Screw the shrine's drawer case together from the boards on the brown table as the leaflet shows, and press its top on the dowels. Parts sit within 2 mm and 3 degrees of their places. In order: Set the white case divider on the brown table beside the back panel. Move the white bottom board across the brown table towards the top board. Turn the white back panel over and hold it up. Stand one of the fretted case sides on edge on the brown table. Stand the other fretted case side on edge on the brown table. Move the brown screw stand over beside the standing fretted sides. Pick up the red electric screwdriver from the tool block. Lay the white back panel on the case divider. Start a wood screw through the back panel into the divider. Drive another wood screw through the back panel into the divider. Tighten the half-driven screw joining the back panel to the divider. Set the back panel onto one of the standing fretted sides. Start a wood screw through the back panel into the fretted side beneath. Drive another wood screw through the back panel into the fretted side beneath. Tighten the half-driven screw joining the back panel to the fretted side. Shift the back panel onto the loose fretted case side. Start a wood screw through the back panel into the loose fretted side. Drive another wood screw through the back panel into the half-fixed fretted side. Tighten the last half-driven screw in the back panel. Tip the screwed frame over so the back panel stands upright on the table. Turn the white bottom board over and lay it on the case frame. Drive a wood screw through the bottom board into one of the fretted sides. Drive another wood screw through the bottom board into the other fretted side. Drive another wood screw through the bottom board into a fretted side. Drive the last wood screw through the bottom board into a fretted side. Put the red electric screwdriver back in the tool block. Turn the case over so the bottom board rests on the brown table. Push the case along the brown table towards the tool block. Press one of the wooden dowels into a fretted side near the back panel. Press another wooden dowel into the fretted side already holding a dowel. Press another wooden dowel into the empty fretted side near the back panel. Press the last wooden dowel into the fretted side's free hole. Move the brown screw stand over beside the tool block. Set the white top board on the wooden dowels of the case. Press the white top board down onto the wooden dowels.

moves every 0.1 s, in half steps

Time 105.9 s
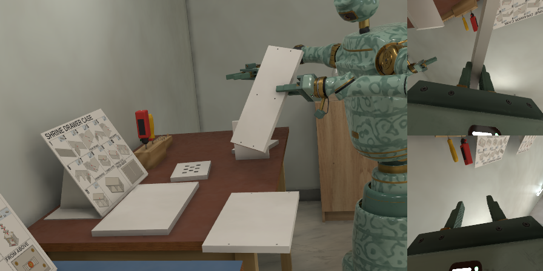C512 R523550761412500452548498412050e612540846 L556553649415503552453452426017e662552577

L496414499531508485500
L495422496527506486500
L496428499525504489500
L494430500522504490500
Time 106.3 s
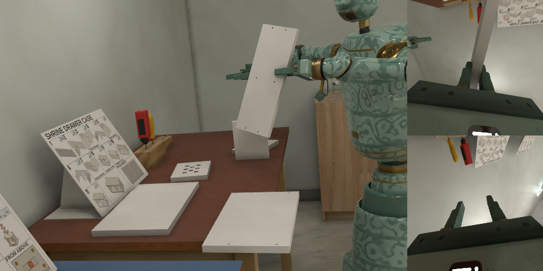C512 R523550761412500452548498412050e612540846 L556540648417503556445471421017e661544577

L493428496523504488500
L494408492531504485500
L496384492542502478500
L498368490549500473500
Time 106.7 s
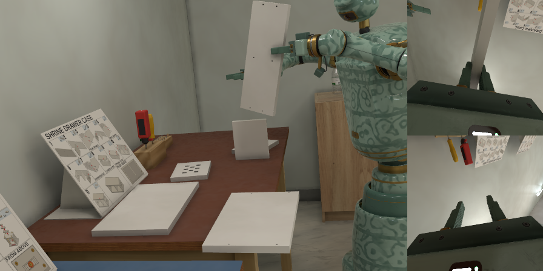C512 R523550761412500452548498412050e612540846 L555518648420503560440503420017e656544577

L495366490549494473500
L487376481549490473500
L479392472550486475500
L466430450550484475500
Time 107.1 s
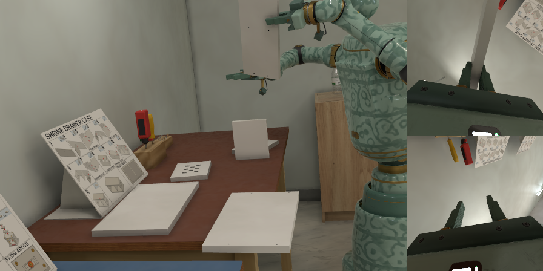C512 R523550761412500452548498412050e612540846 L551495643416501555451544425017e642542579

L452472430551480477500
L452526430552476476500
L463568445553472477500
L476600461552470479500
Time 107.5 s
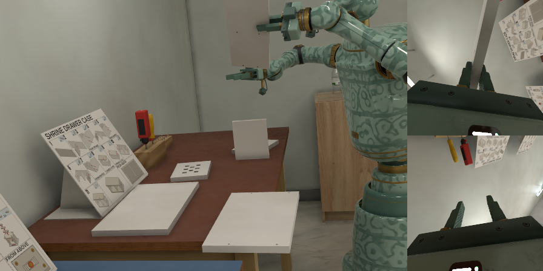C512 R523550761412500452548498413050e612540846 L542503629407499538475577442017e643543579

L485618474552470482500
L490622481551470486500
L492616485550472490500
L493614486549472492500
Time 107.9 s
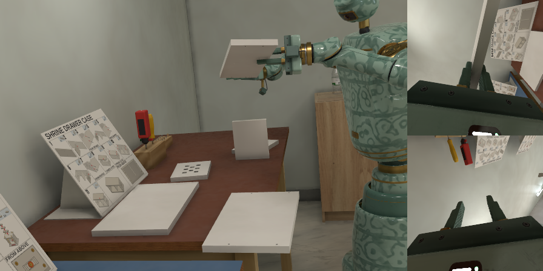C512 R523550761412500452548498413050e612540846 L538528624401498513494596472017e650550578

L495612485551472493500
L496594486542476497500
L496566492528484498500
L500536497515492497500
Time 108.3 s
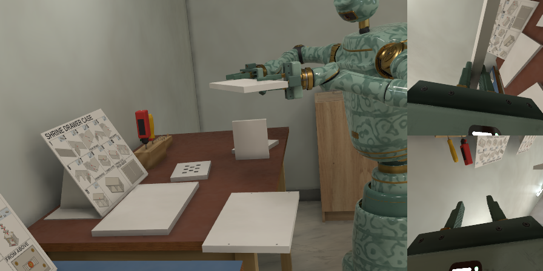C512 R523550761412500452548498412050e612540846 L537546621400501496501600498017e649561580

hold
hold
L503496503502500504500
hold
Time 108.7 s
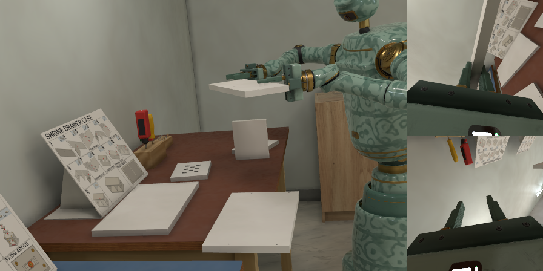C512 R523550761412500452548498412050e612540846 L537547621400501496501600500017e649562580

hold
L502496501499500504500
hold
hold
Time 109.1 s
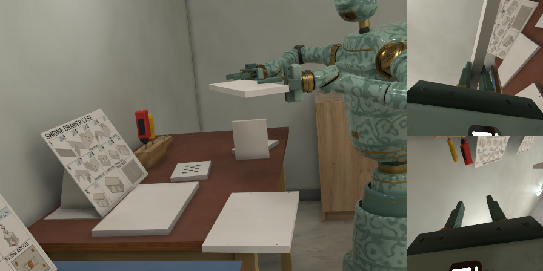C512 R523550761412500452548498412050e612540846 L537547621400500496500600500017e649563580

B502502499
B505506497
B509510496
B512513495
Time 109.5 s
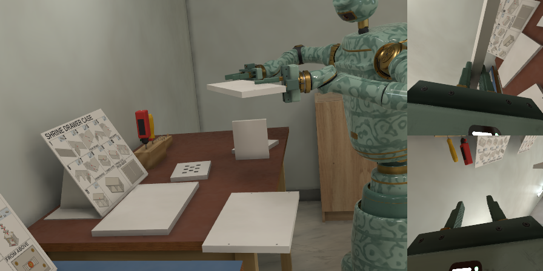C512 R521550759412500452548498412050e612540844 L534547619400500496500600500017e646563578

B515516493
B518519491
B521523489
B523525488
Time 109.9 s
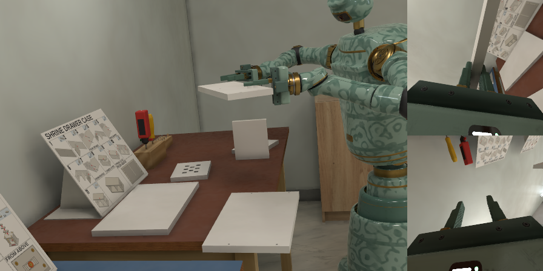C512 R515550754411500455545498411050e609540837 L525547613400500499500600500017e636563570

B525527488
B527529487
B528531486
B529531486
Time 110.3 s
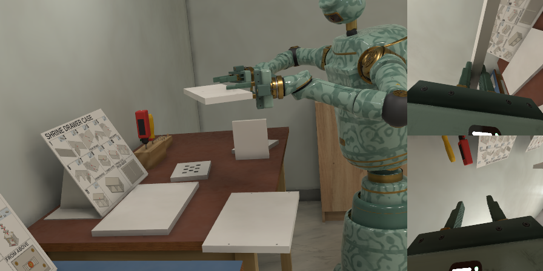C512 R507550746409500458542498409050e604540826 L511547605400500503500600500017e621563558

B529531486
L502494501 B529531486
B529531486
B528530487
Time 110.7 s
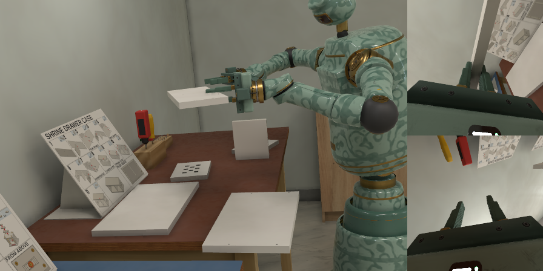C512 R498550738407500462538498407050e597540814 L496547598400500507500600500017e604563546

B526529488
B524526488
B522524489
B519521491
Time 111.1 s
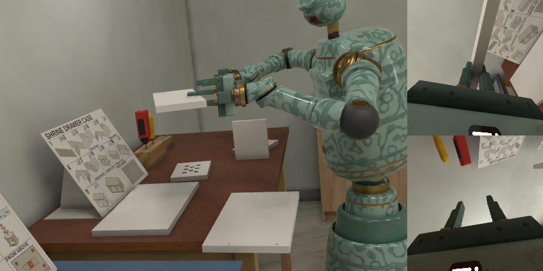C512 R490550732406500465535498406050e592540804 L483547592401500511500600500017e589563536

B516518492
B514514493
B510511495
B507507497
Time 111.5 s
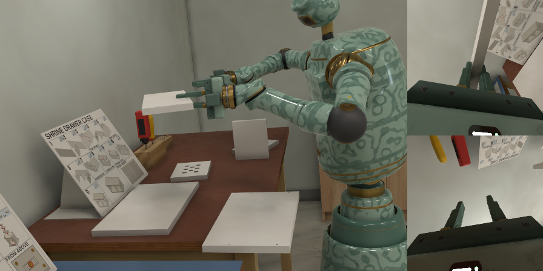C512 R486550729406500467533498406050e589540799 L476547589401500512500600500017e580563531

B503504499
hold
hold
hold
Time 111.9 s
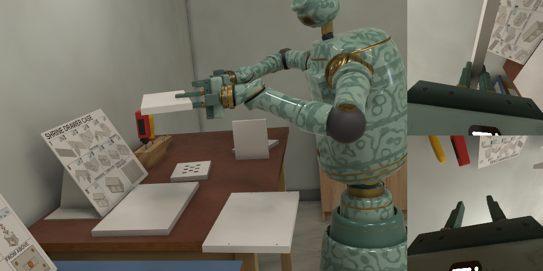C512 R486550729406500467533498406050e588540798 L476547588401500512500600500017e579563530

hold
hold
hold
R500506494491502492540 L503496500
R498514487479504482540
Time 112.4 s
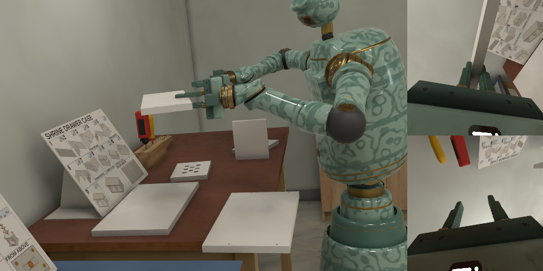C512 R485550729405501468532495406071e588540798 L476547588401500512500600500017e579562530

R495528475463506466529
R493540465446508452500 L502496501
R491546458439514443500
R491548455437518441500
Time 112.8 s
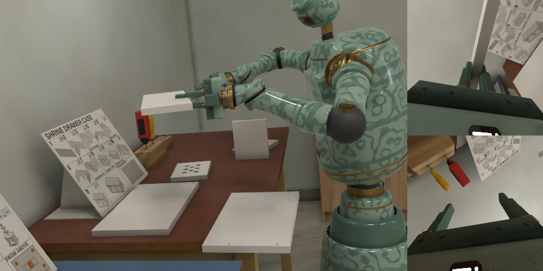C512 R484557723406517469522460411100e579538795 L476547588401500512500600500017e579563530

R491550455437524441500e438478468
R492550457437530441500
R494548458441534442500
R495550456444538442500
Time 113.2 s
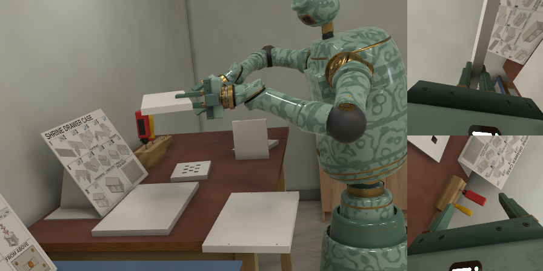C512 R481569713416546472475421444100e567534788 L476547588401500512500600500017e579562530

R495548456446544443500
R495548456447550445500
R494546458452554446500e440484444
R495546459456558447500
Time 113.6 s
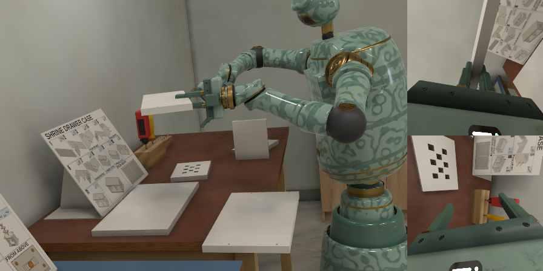C512 R480580703431569477431428492100e554533778 L476547588401500512500600500017e579562530

R497546458460562451500
R498546456463566451500
R498544459468568452500
R498544459471572454500
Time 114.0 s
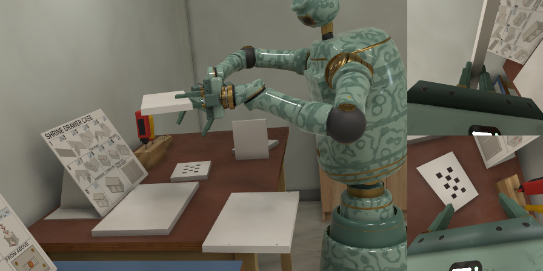C512 R479589695448584484419457539100e542532764 L476547588401500512500600500017e579563530

R498544459477574457500
R498544459482576459500
R498542459487578460500e462500405
R498540459491580461500
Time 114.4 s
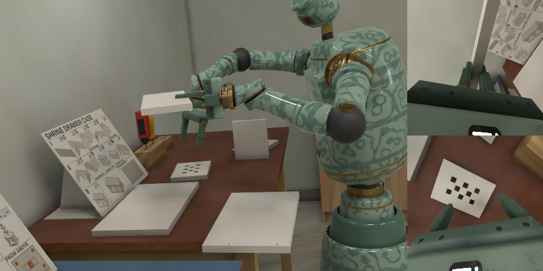C512 R478600685474596493451493587100e534532746 L476547588401500512500600500017e579563530

R497538461497578463500
R497536463500574469500
R499526470501556477500
R500514482500536484500
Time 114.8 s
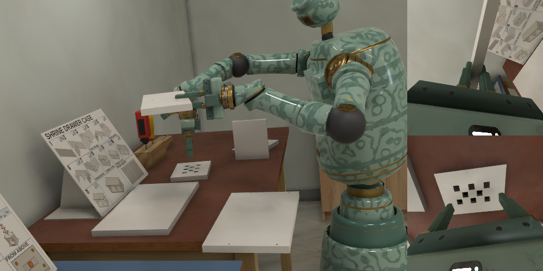C512 R477607677497600500500500600100e530536727 L476547588401500512500600500017e579563530

R502506494499518492500
hold
hold
hold
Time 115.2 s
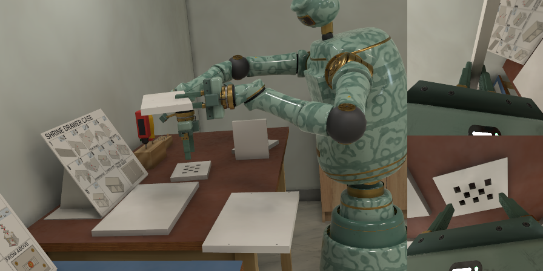C512 R477608677501600500508500600100e530538724 L476547588401500512500600500017e579563530

R502514501
R502530501
R503542500500498500500
R502544501
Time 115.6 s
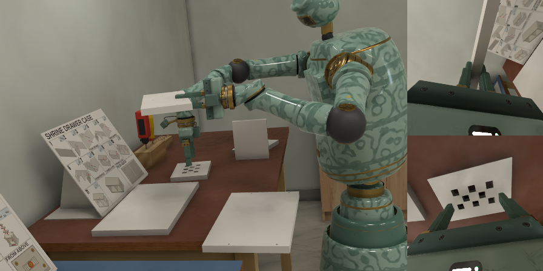C512 R477615677501600500507500600100e530541723 L476547588401500512500600500017e579563530

R502538501
R502526501
R502512501
hold
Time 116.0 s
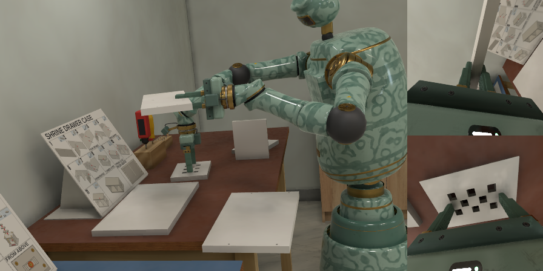C512 R477620677501600500507500600100e530545722 L476547588401500512500600500017e579563530

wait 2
R503504500
R503510500
R502512501
R502516501
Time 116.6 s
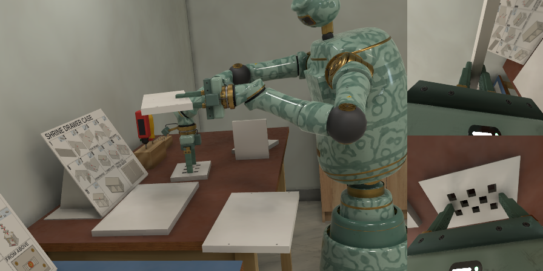C512 R477621677500600499507501600100e530546722 L477547588401500512500600500017e579562530

R503518500
R506520500
R515520497
R529520493500502500500
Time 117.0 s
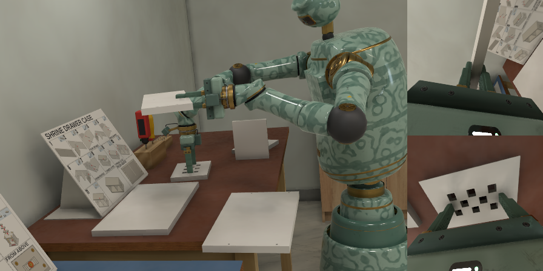C512 R478621676500600499507501600100e530546723 L476547588401500512500600500017e579563530

R540520490
R549520486501502498500
R553520484
R554520483501502498500
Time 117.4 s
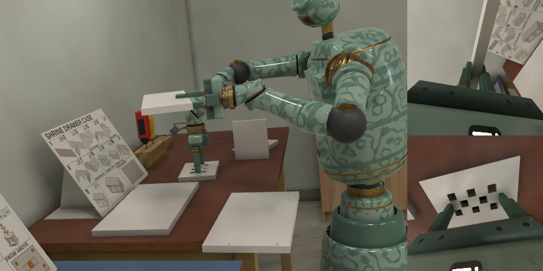C512 R485621674499600500509500600100e530543727 L476547588401500512500600500017e579563530

R555520484
R555520484500502497500
R555520484500502497500
R555520484500502497500
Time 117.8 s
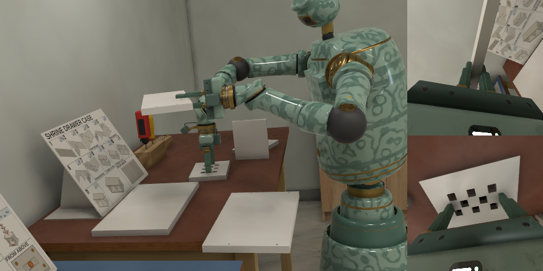C512 R495621670499600500511500599100e530540729 L477547588401500512500600500017e579563530

R554520486500502497500
R554520486500502497500
R555518484500502497500
R555518484500502497500
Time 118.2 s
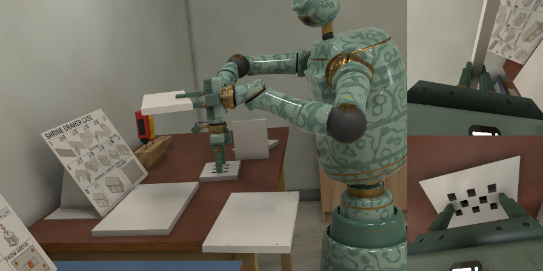C512 R505621667499600500513500599100e530537729 L476547588401500512500600500017e579563530

R555518484
R555518484500502497500
R554518483
R553518484500502500500
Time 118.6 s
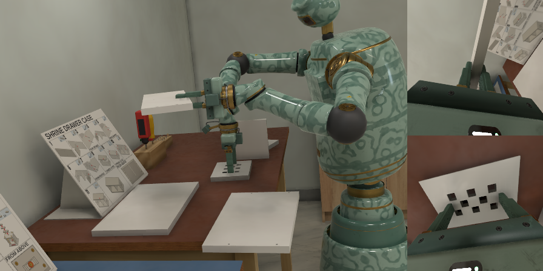C512 R515621664500600500514500599100e530535728 L476547588401500512500600500017e579563530

R554518486500504500500
R555518484
R555518484500502497500
R554518486500502497500
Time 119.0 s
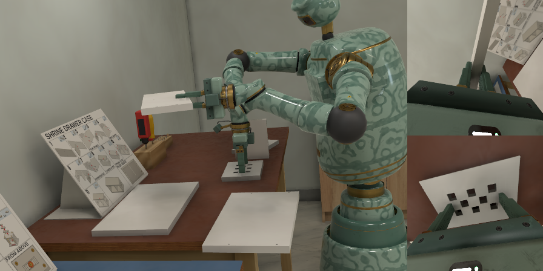C512 R525621661499600500516500599100e530532725 L476547588401500512500600500017e579563530

R554518486
R555518484500502497500
R554516486
R554516486500504500500
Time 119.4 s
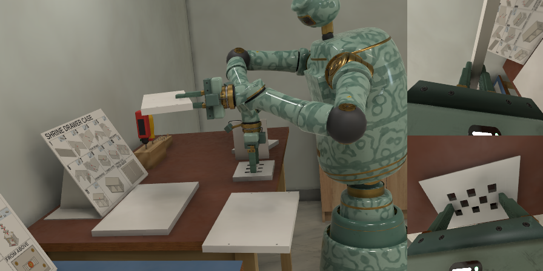C512 R534621657500600500518500598100e530531721 L476547588401500512500600500017e579563530

R554516486
R554516486
R551516486500502497500
R549516486
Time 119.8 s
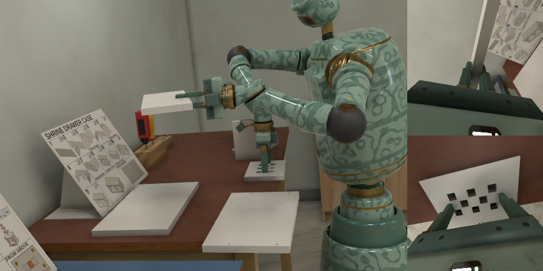C512 R544621654499600500520500598100e531529715 L476547588401500512500600500017e579563530

R539516488498502499500
R526516494
hold
hold
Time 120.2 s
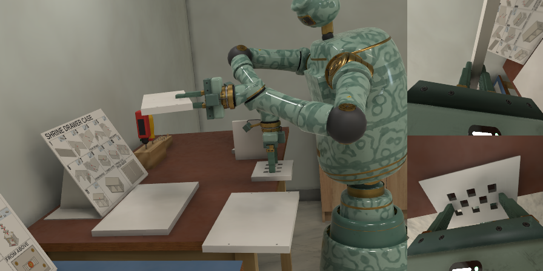C512 R549621653500600500520500598100e532528712 L476547588401500512500600500017e579563530

hold
R504494501
R507484501
R504454498
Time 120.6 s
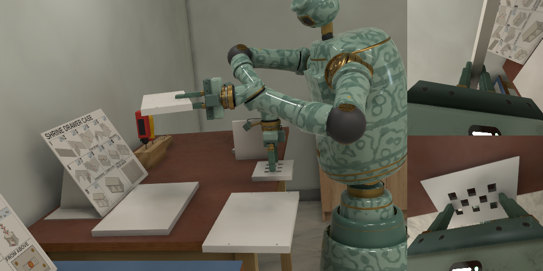C512 R549620653500600500520500598100e532527712 L476547588401500512500600500017e579563530

R503428500
R503430500
R503450500
R502474501
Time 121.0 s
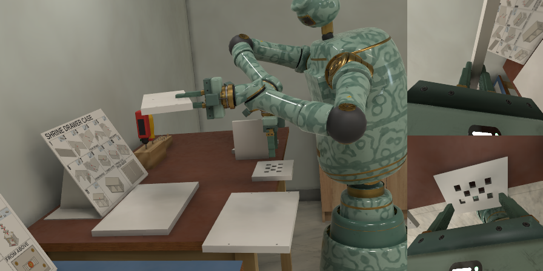C512 R550607653500600500520501598100e534518715 L476547588401500512500600500017e579562530

R500490500
hold
hold
R502500501
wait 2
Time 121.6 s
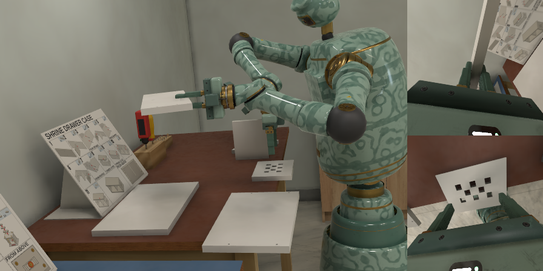C512 R549606653500600500520500598100e534517715 L476547588401500512500600500017e579562530

hold
R500500500
hold
R502500501
hold
R502500501 B497500499
B488500495
B475500490
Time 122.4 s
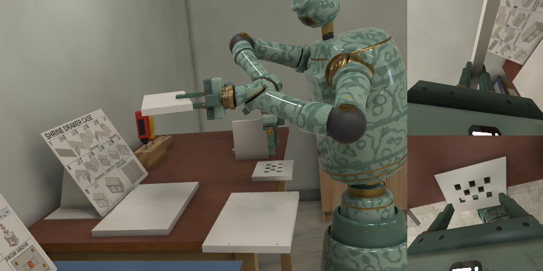C512 R551606653500600500521500598100e537517716 L477548589401500513500600500017e581563530

B462500485
B451500481
B443501477
B438501475
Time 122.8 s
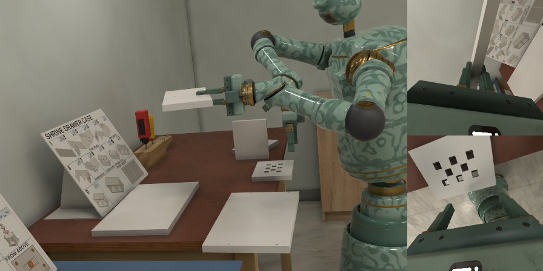C512 R570606656500600500526500596100e559517719 L494547596402500518500600500017e593563532

B436501475
B437501475
B441501477
B449500480
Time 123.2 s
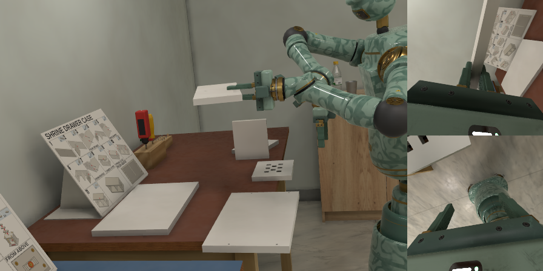C512 R597606659500600500533500594100e590517722 L516547605403500525500600500017e610563533

B460500484
B472500489
B485500494
hold
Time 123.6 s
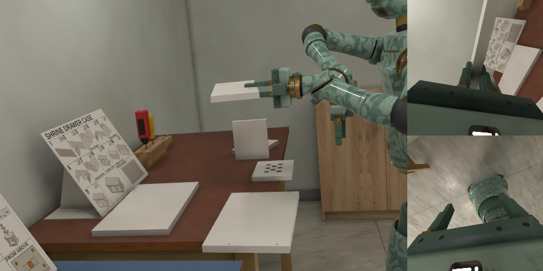C512 R609606659500600500536500593100e604517723 L527547608404500529500600500017e618563533

hold
hold
hold
hold
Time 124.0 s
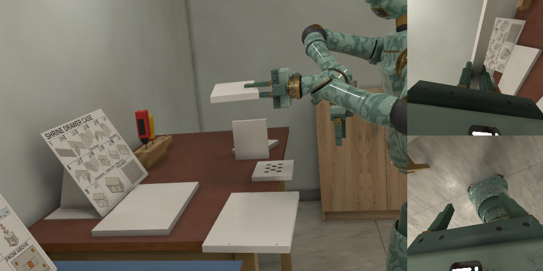C512 R609606659500600500536500593100e605517723 L526547608404500529500600500017e618563533

hold
hold
R499502502500494503500
R487508500502478510500e494520498
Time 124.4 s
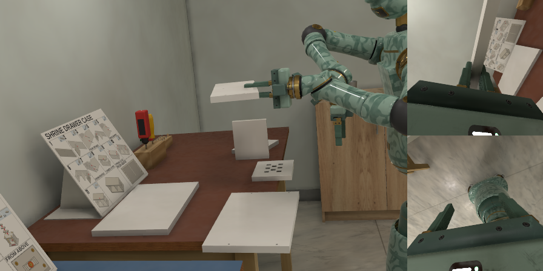C512 R609606659499600500535501594100e604517723 L526547608404500529500600500017e618563533

R469520497507450519500e487544494
R447528489513424532500e481570494
R429528476516408545500e481590492
R418518464522404555500e485600490
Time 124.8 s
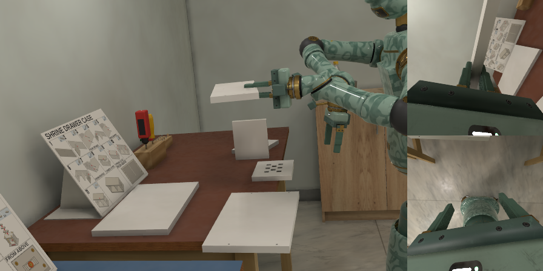C512 R600611658482598502495497600100e601531722 L526547608404500529500600500017e618563533

R416504457525408560500e493606486
R421490457529422561500e499602489
R436480464526442556500e505586488
R457478474521462544500e506564490
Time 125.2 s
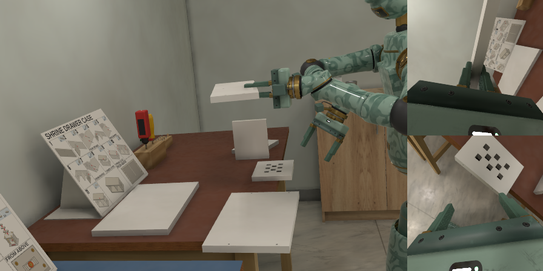C512 R582611648441581496444463574100e600551720 L526547608404500529500600500017e618563533

R478482486514480527500e505538494
R492490494505492512500
hold
hold
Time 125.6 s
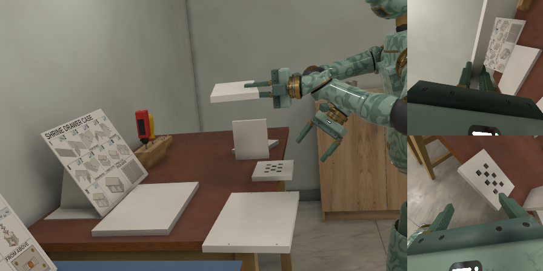C512 R579608646432573494443452566100e601556719 L526547608404500529500600500017e618562533

R502500501
hold
R502498501502500501500
R495492496504494508500e503514497
R483482486510484522500e508540496
